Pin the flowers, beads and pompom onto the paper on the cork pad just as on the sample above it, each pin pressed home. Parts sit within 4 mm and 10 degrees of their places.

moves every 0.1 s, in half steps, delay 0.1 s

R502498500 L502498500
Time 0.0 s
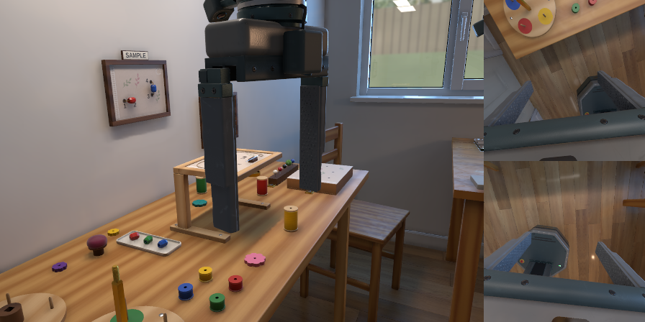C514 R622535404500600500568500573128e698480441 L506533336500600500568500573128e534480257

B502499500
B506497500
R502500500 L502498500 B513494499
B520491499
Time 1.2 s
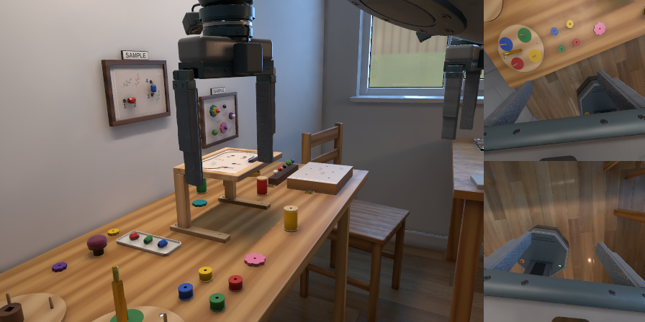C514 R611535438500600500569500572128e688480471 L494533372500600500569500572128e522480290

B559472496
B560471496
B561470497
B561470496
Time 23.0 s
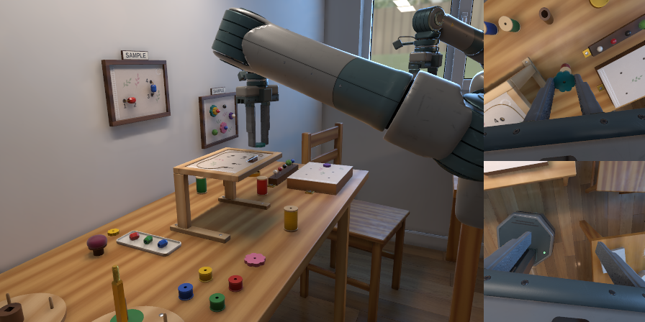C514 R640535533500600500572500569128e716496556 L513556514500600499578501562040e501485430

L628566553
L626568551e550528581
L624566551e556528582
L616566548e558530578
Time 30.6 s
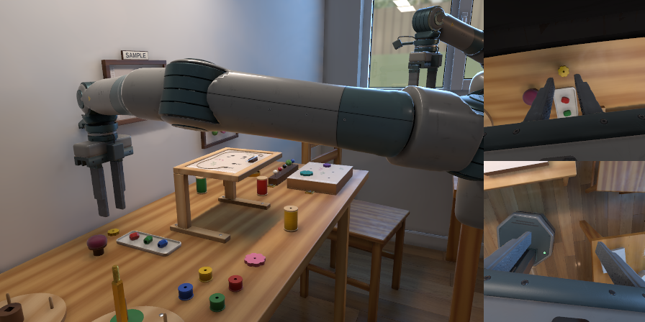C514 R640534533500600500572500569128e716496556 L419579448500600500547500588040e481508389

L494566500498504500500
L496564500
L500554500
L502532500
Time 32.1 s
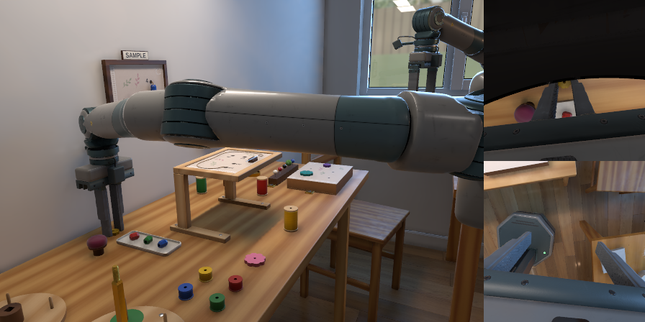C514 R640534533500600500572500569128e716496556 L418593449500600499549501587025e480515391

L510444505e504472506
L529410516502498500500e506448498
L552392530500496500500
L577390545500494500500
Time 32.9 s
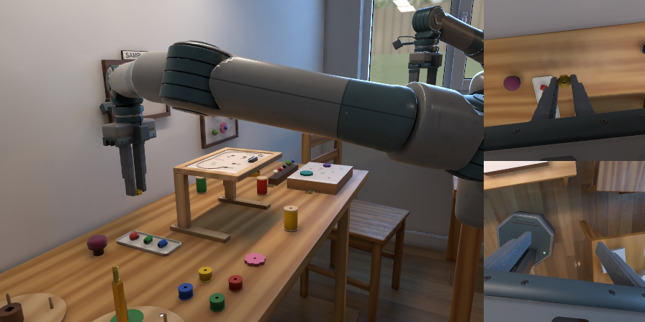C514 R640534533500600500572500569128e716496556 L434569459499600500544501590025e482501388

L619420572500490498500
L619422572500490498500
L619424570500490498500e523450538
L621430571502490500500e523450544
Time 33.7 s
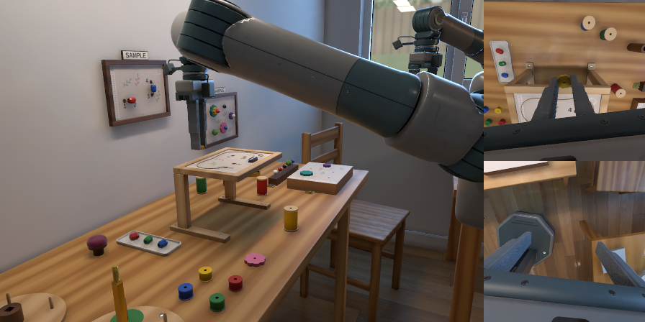C514 R640534533500600500572500569128e716496556 L469548481499600499535501594025e489485398

L634494581502490498500e531476574
L634498581502488498500e534478578
L634502579500488498500
L632520577500488500500
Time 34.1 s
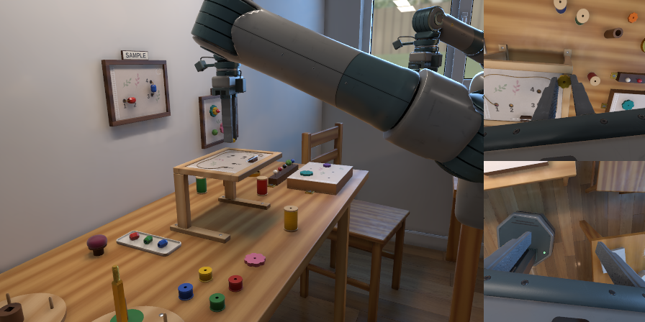C514 R640535533500600500572500569128e716496556 L490547494500600500529501596025e494480409

L628540575500490500500
L626556573502490500500e539508591
L622562573502490498500e541514591
L621566571502490498500e545516593
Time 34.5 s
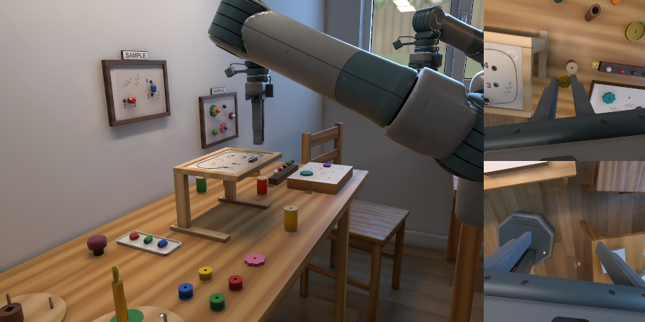C514 R640535533500600500572500569128e716496556 L510551506499600499524501597025e500479422

L621566571502490500500
L621566571502490500500
L619568572502490500500
L617566570502490500500e563534598
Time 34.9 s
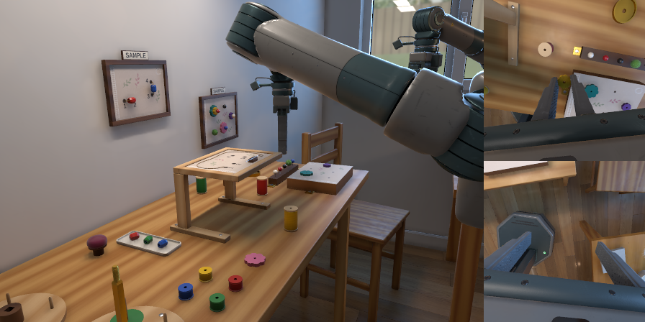C514 R640534533500600500572500569128e716496556 L531563519500600499517501598025e507481437

L611566566502492500500e567534593
L588562552502494500500e555532574
L561556534
L531540516
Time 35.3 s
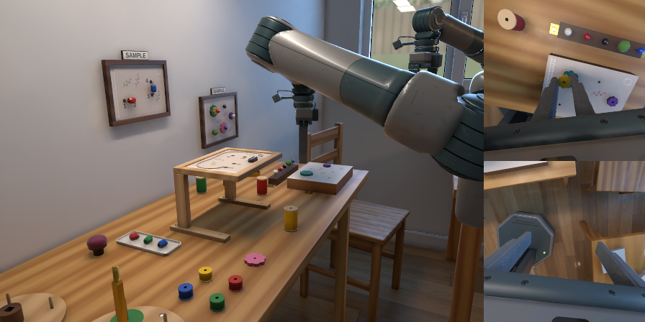C514 R640535533500600500572500569128e716496557 L548574530499600499513501599025e517486451

L512520505502498498500
hold
hold
hold
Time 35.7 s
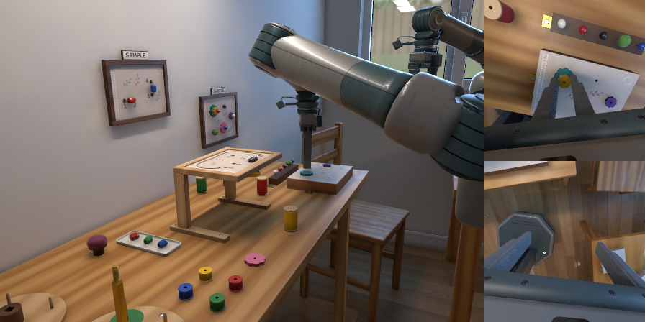C514 R640534533500600500572500569128e716496557 L550578531500600500512500599025e519489454

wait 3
L498498496
hold
hold
L500508496500500502500
L500516496
L500520496
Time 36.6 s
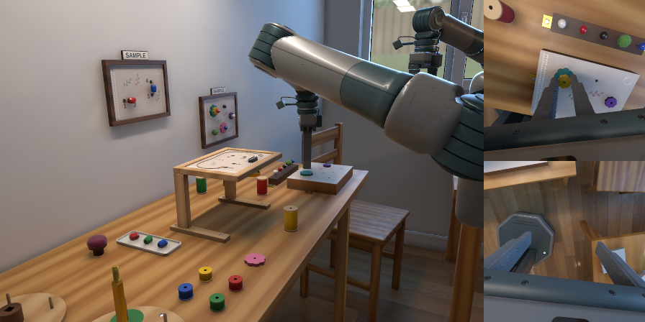C514 R640535533500600500572500569128e716496557 L550578531500600500512500599025e519489454

L500518496
L500512498
hold
hold
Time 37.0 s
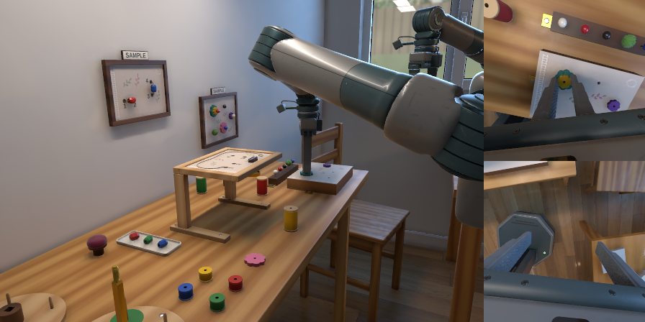C514 R640535533500600500572500569128e716496557 L550581531500600500512500599025e519490455

hold
L500498496500500500510
hold
hold
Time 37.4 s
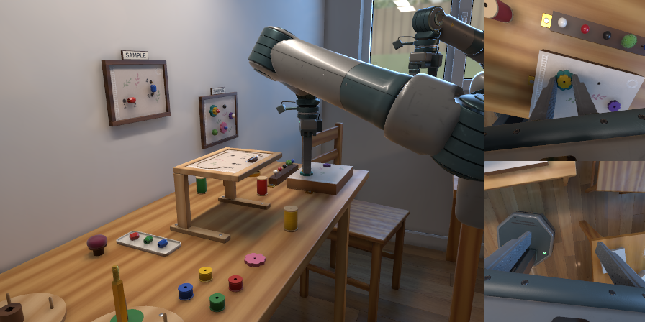C514 R640535533500600500572500569128e716496557 L550582531500600500512500599035e519491455

L500498498
L500498498
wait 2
L497476492
L493452480
L483430453e479454455
L470422422500502500521e463442428
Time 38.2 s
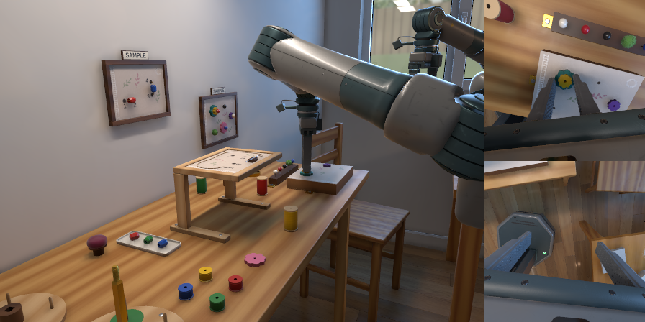C514 R640535533500600500572500569128e716496557 L550579530500600500512500599035e518489454

L460420397e449438407
L455420383500504500500e444442394
L453420377e444448386
L453422375e447454381
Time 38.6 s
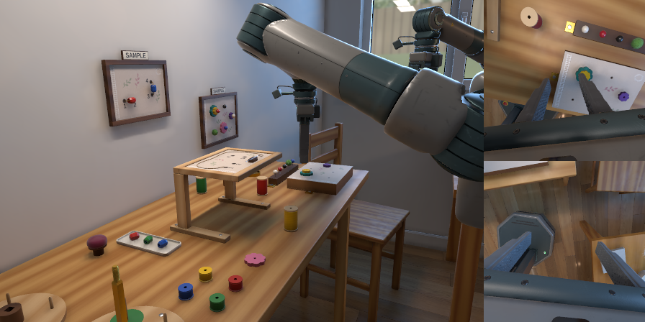C514 R640534533500600500572500569128e716496557 L544567517499600500513500599056e511480441

L451422375498502498500e453458377
L453424373498504498500
L451432371
L448442367498504500500
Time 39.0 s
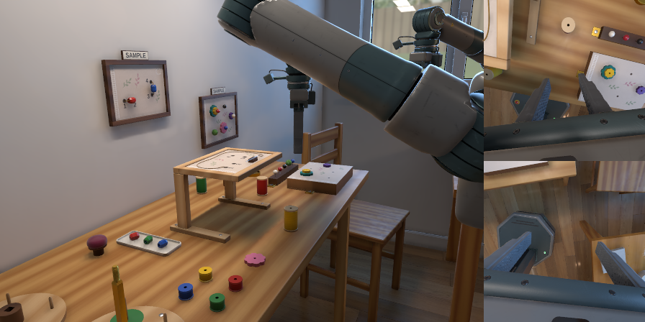C514 R640535533500600500572500569128e716496556 L537555498500600501514499599056e503472421

L448460363
L446474360498504500500e462504360
L446486358e466512356
L443494356498504500500e469522354
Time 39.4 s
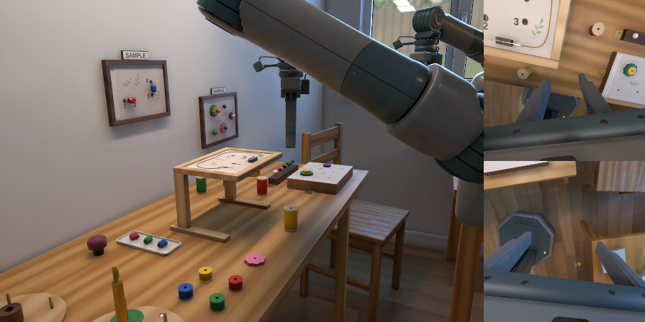C514 R640534533500600500572500569128e716496556 L529548478499600501516499599056e497470399

L445504356e471536354
L446512358498504500500e475548353
L446530362e480560357
L448546367e484570363
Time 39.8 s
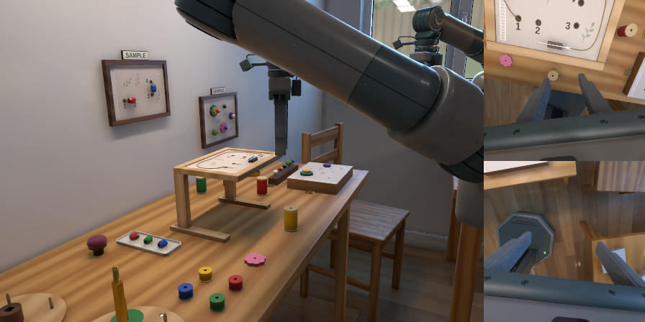C514 R640534533500600500572500569128e716496556 L520548456500600501518499598056e492475375

L453564373498502498500e487582371
L455576379498504500500e491590376
L455584383e499592378
L458588385
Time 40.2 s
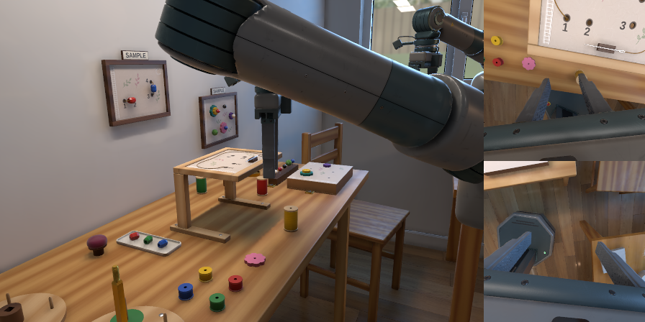C514 R640534533500600500572500569128e716496556 L512556436500600500520500598056e490487354

L458586389500502500500
L462584394
L470574416500502500500
L480562441
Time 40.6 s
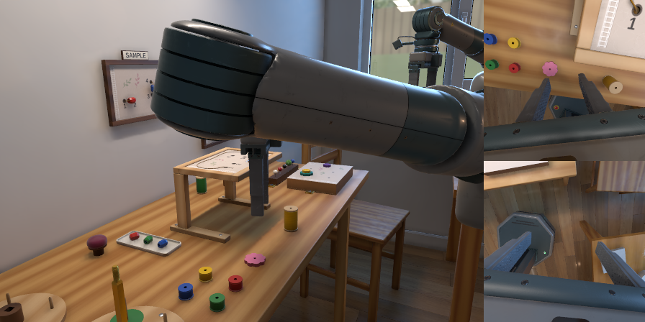C514 R640534533500600500572500569128e716496557 L506568421500600501521499598056e492503334

L490540467
hold
L500506494
hold
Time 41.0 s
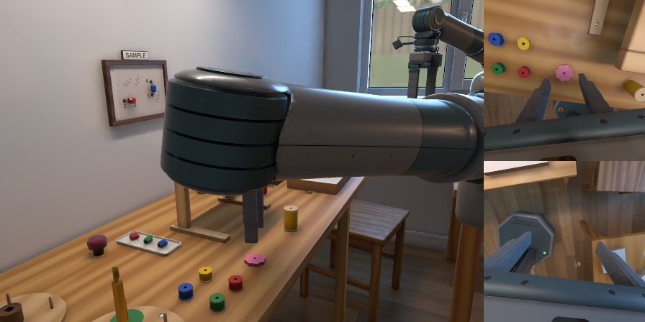C514 R640534533500600500572500569128e716496557 L503578411500600501522499598056e495511326

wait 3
L502498500
L502498502
hold
hold
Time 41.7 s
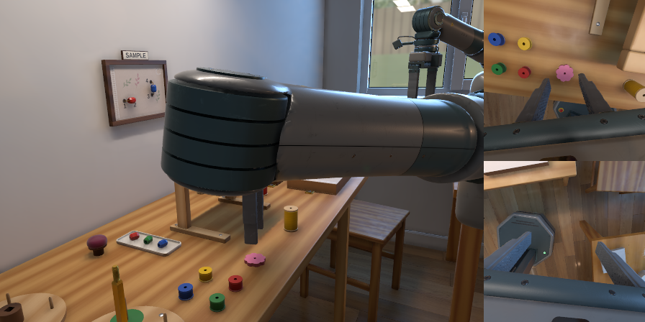C514 R640534533500600500572500569128e716496557 L503578411500600500522500598056e495511326

hold
hold
L502516500498504500500
L502534500498508500500
L502554500
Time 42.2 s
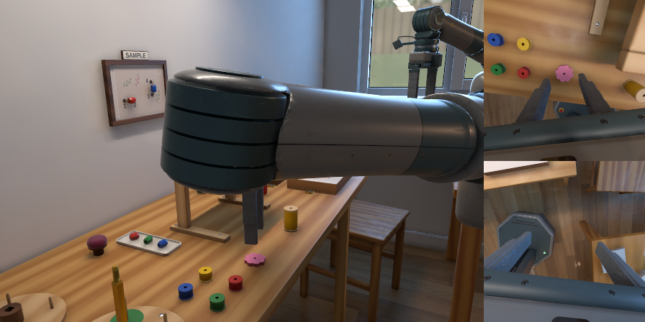C514 R640534533500600500572500569128e716496557 L503579411500600500523500597056e494511327

L502562500
L502562498
L502554498
L502536498
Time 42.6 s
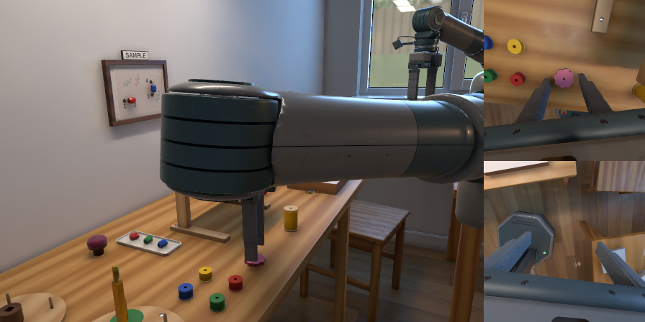C514 R640534533500600500572500569128e716496557 L503589412500600499525501597056e493513328

hold
hold
hold
hold
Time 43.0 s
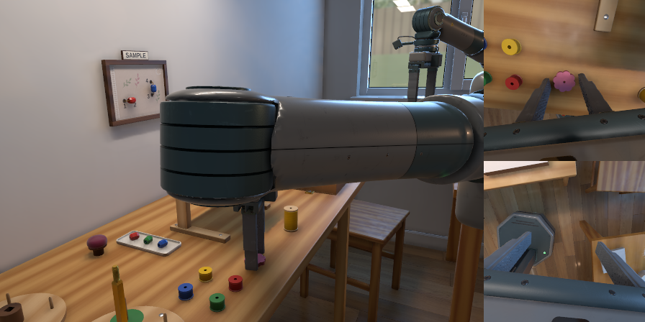C514 R640534533500600500572500569128e716496557 L503592411500600499525501597056e493515328

L500500500500500500474
hold
hold
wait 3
L502474498
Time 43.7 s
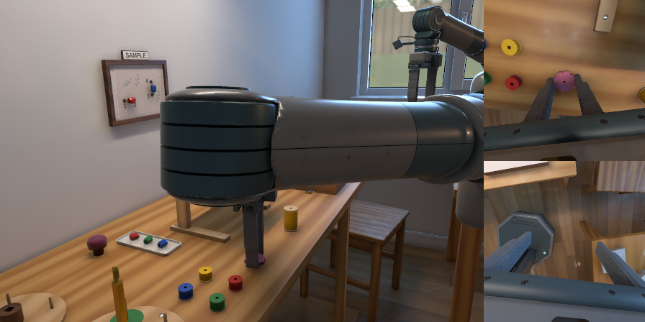C514 R640534533500600500572500569128e716496557 L503593412500600499525501597040e493515328

L502446498
L502416500
L502400500
L502392500
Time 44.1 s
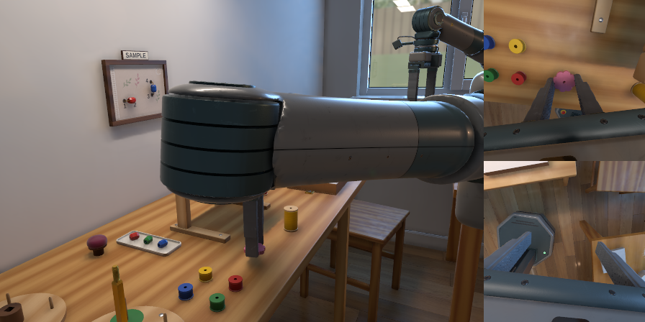C514 R640534533500600500572500569128e716496557 L503587411500600499525500597040e494513328

L504388504500500500500
L513388517
L525394538
L543424573500498500500e478416586
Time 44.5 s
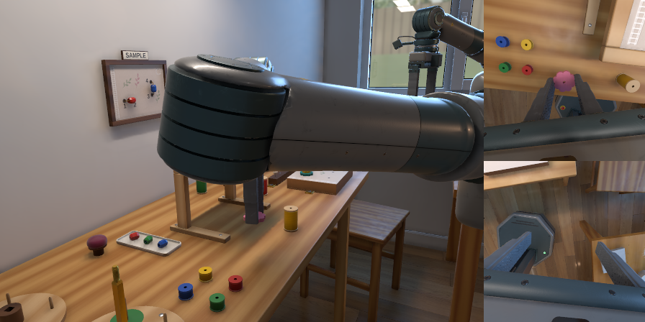C514 R640534533500600500572500569128e716496557 L503570412500600500525500597040e494509328

L562456604500496500500
L573484625
L580496633500496500500
L582502636502496500500e484426670
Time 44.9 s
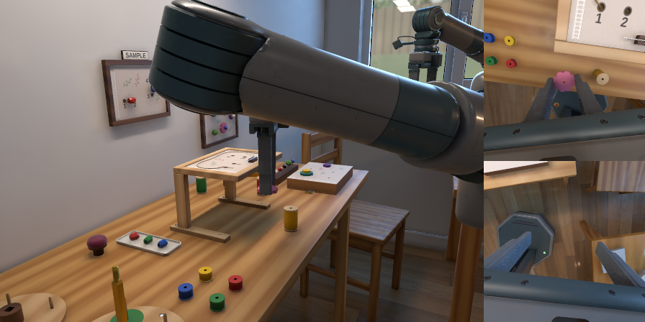C514 R640534533500600500572500569128e716496557 L512560428499600499523501597040e490495344

L582502636e494434673
L582502636502496498500e505442674
L582502638502496498500e513452674
L582506638502496498500e522462673
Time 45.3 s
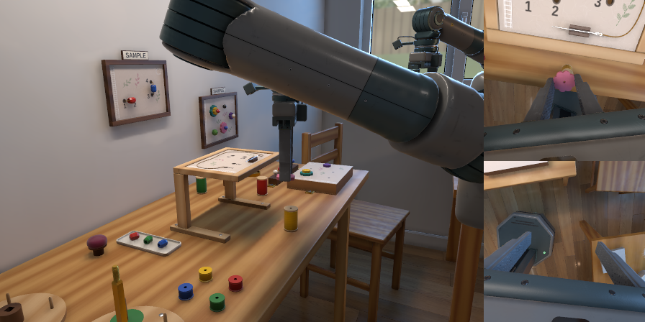C514 R640534533500600500572500569128e716496557 L524560450499600499521502598040e488484371

L580508639504496500500e530470668
L580514637504496500500e538480666
L580516637504494500500e544490661
L580522637e549498657
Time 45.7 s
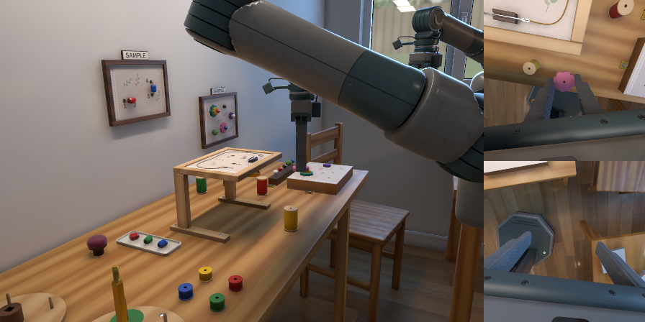C514 R640534533500600500572500569128e716496557 L535561469499600499520501598040e492477398

L578524635502496500500e555508654
L578528635502496500500e561514648
L578532635502496500500e567522644
L578534633e572528637
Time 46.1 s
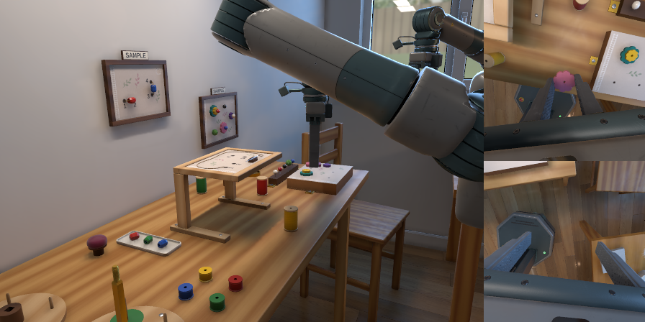C514 R640535533500600500572500569128e716496556 L549566493500600499517501599040e501477423

L576534633504496500500e578532631
L576532633504496500500e581538624
L576532635504494500500e587544620
L574534633e593548616
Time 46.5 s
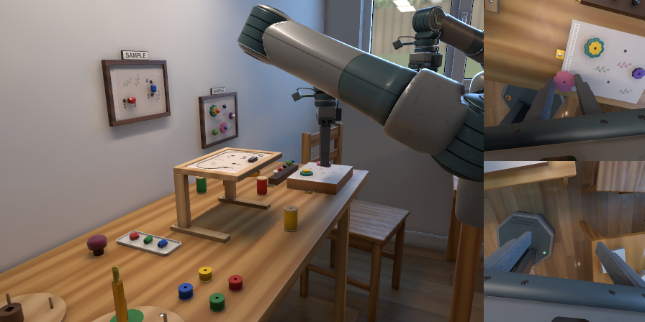C514 R640535533500600500572500569128e716496557 L561571514500600499515501599040e513481444

L571536625502496500500e594552606
L555538598
L537540570
L517530537504498500500
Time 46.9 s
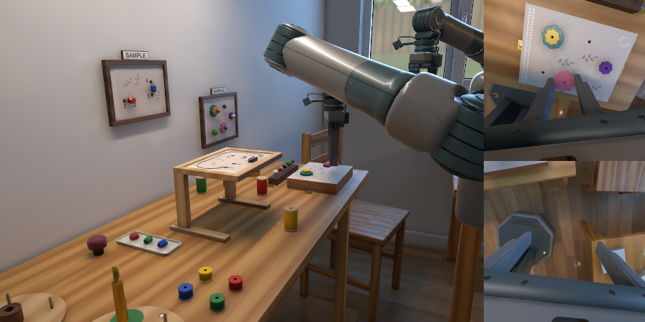C514 R640535534500600500572500569128e716496557 L572577532500600498513502599040e527488461

L505518516
hold
hold
hold
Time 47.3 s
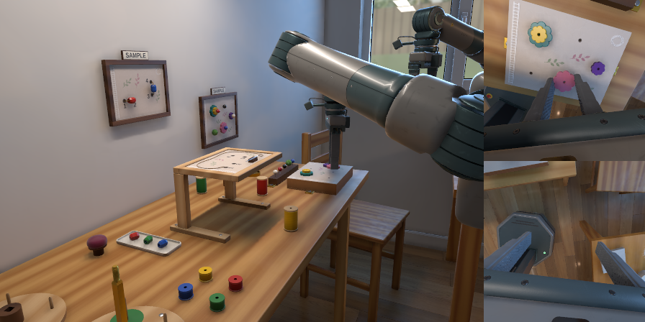C514 R640534533500600500572500569128e716496557 L573580536500600500512500599040e530492465

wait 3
L498498496
hold
hold
L500512496
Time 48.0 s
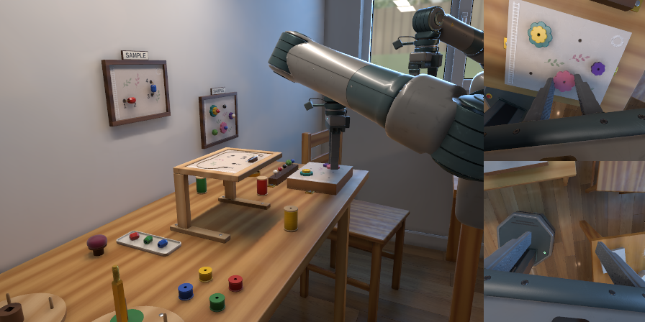C514 R640535533500600500572500569128e716496557 L573580536500600500512500599040e530492465

L500524496
L502524496
hold
hold
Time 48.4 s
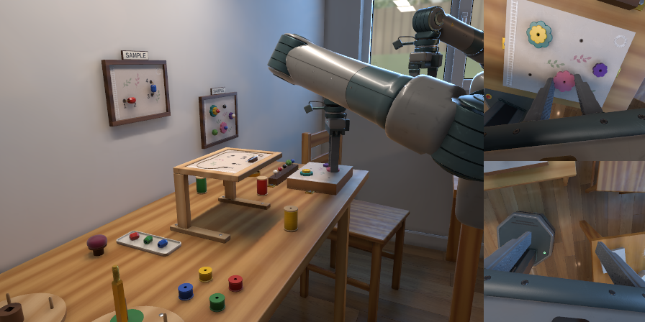C514 R640535533500600500572500569128e716496557 L573582536500600500512500599040e530494465

hold
L500500498500500500511
hold
hold
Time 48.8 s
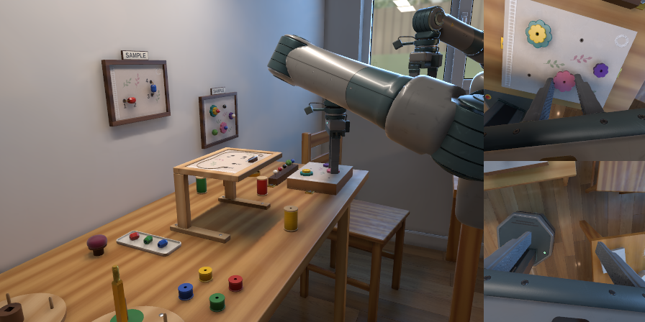C514 R640534533500600500572500569128e716496557 L573584536500600500512500599051e530494465

hold
L500496496
hold
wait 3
L498474496
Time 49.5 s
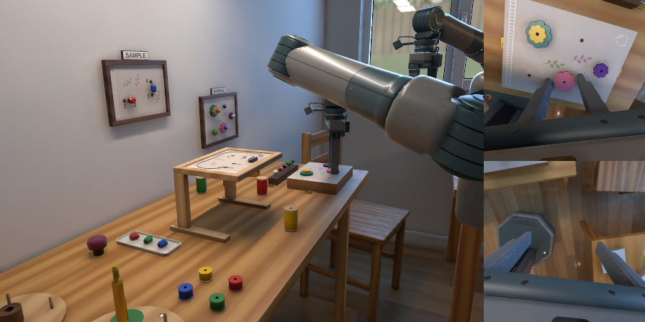C514 R640535533500600500572500569128e716496557 L573584536500600500512500599051e530494465

L493450490
L474430468e480456469
R498500498502500500460 L452426439
R480506505502498502460 L432428415
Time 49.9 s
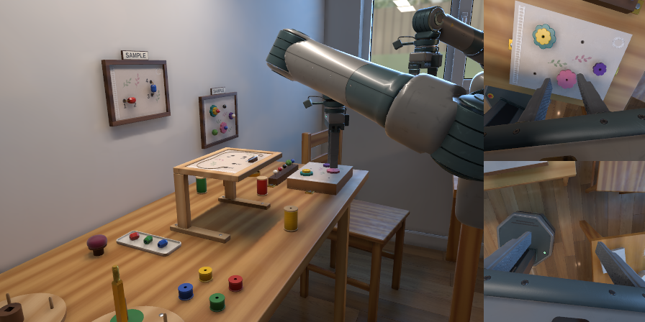C514 R640535533500600500572500569128e716496557 L571577534500600500512500599051e529491463

R457516513502496502460 L419432400
R426528527502494502460 L412436394e423454399
R402540537502492502460 L410438392
R385548544502490504473 L412438392
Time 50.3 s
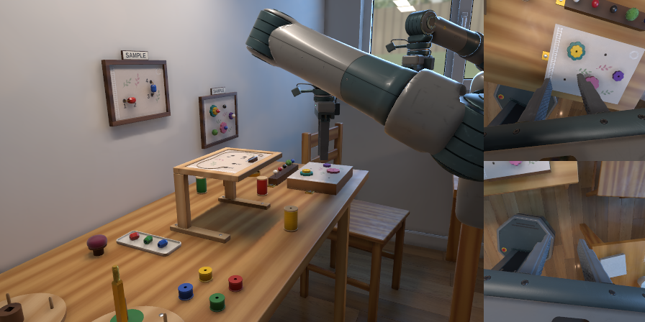C514 R633537536499600501571500571043e712495558 L559566519500600501512499599051e517482449

R377552547502490504500e404502531 L412436392
R373554549502490504500e402506529 L412436392
R373554549504490504500e400504525 L412436390
R373554549504488506500e397510521 L412438390
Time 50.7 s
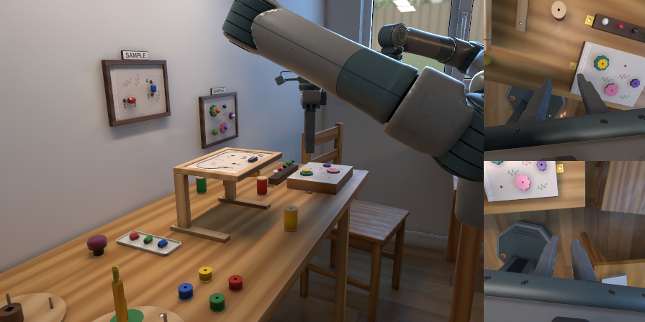C514 R617544543498600501567501574026e698495563 L547558505500600501512499599051e506476431

R373552549504488506500 L412440390
R373552549504488506500 L412444392
R371552549504488506500 L416448398e465496382
R371554549504490506500 L430458413
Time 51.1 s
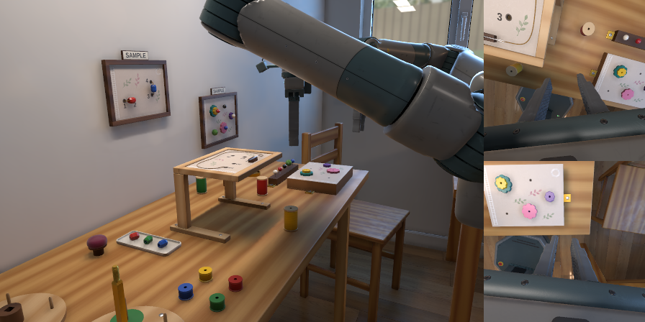C514 R595554552496600502562501579026e682497566 L531548486500600501512499599051e498474410

R371554549504490506500 L445470432
R373552551504490506500e390524500 L467482456
R373552551504488506500e387522494
R373552551504488506500
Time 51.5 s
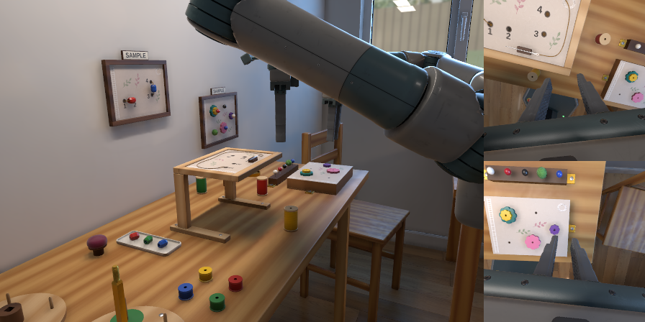C514 R577562559494600503558501581026e665501567 L523543476500600501512499599051e494474396

R375552551504488506500
R377552549504490506500
R385550546504490504500
R406546537504492504500
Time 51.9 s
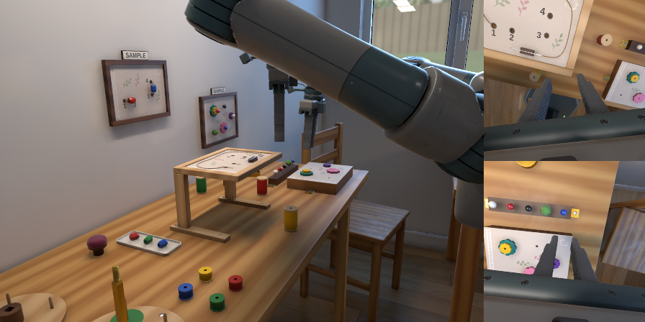C514 R555571568492600504552501585026e648505565 L522543475500600500512500599051e494474395

R432540527504494504500
R461526515
R482514507
hold
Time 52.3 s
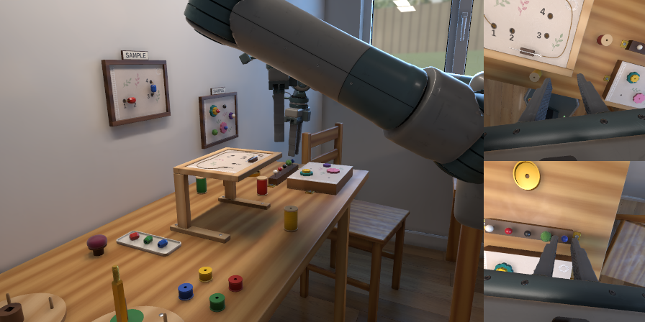C514 R545577572491600504549500587026e636510563 L522543475500600500512500599051e494474395

hold
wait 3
L504498500
hold
hold
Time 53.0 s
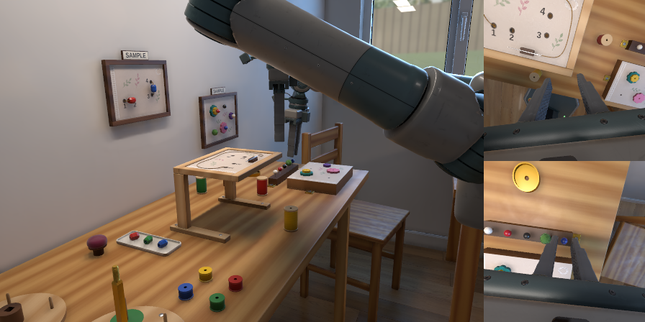C514 R544578572490599505549500587026e636511563 L522543475500600500512500599051e494474395

R502510500
R502522500
R502532500
R500532500
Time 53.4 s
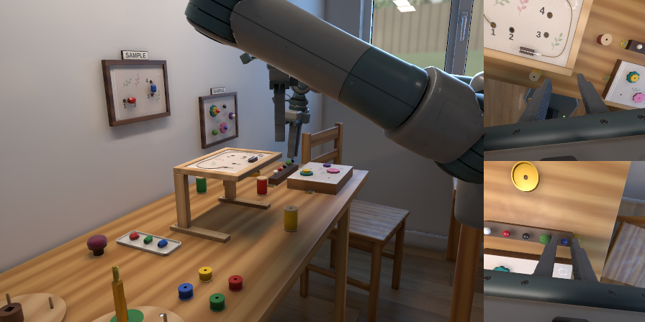C514 R544580572490599505549500587026e636511563 L522543475500600500512500599051e494474395

R500522500
hold
hold
hold
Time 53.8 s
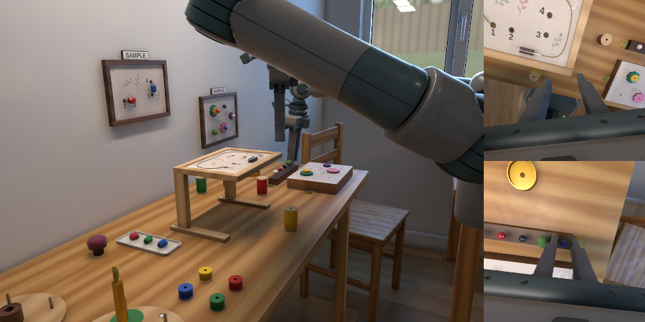C514 R544583572490599505549500587026e636514563 L522543475500600500512500599051e494474395

R502498498500500500474
hold
hold
hold
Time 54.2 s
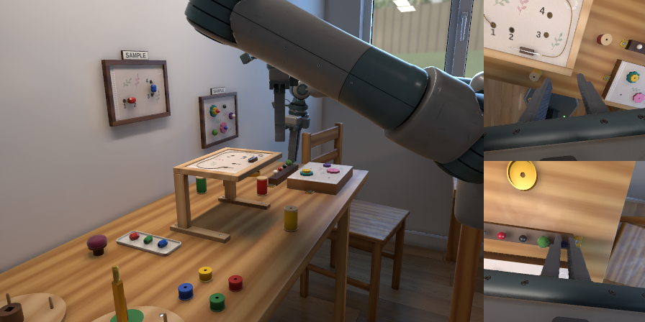C514 R544583572490599505549500587013e636514563 L522543475500600500512500599051e494474395

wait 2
R502480500
R502460498
R504438496
R507432487
